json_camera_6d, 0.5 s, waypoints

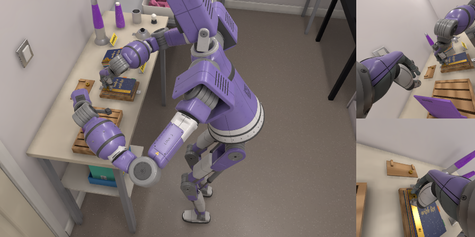R -346 -158 1562, -2 65 76, -70 -55 45, 12, tips 14 33 124, 24 60 125, 6 59 125, -10 43 56. L -381 -61 1290, -20 25 95, 35 92 -17, 13, tips 15 -33 124, 24 -61 125, 7 -61 125, -10 -40 66. Base. Camera 2012, 2 -64 -77
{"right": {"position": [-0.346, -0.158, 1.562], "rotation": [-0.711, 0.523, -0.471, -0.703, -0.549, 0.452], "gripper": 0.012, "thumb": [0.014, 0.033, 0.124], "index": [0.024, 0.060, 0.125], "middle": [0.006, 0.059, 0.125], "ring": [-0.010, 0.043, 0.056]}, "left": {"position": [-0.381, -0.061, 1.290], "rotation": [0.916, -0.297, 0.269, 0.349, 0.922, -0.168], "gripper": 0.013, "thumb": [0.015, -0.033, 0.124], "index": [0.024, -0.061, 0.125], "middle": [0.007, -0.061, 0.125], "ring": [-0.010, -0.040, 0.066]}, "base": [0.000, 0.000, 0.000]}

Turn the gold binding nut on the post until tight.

{"right": {"position": [-0.347, -0.159, 1.563], "rotation": [-0.698, 0.540, -0.470, -0.716, -0.545, 0.436], "gripper": 0.019, "thumb": [0.015, 0.029, 0.125], "index": [0.024, 0.064, 0.125], "middle": [0.006, 0.062, 0.125], "ring": [-0.010, 0.043, 0.056]}, "left": {"position": [-0.381, -0.061, 1.290], "rotation": [0.918, -0.297, 0.263, 0.347, 0.922, -0.171], "gripper": 0.013, "thumb": [0.015, -0.033, 0.124], "index": [0.024, -0.061, 0.125], "middle": [0.006, -0.060, 0.125], "ring": [-0.010, -0.040, 0.066]}, "base": [-0.001, 0.000, 0.000]}
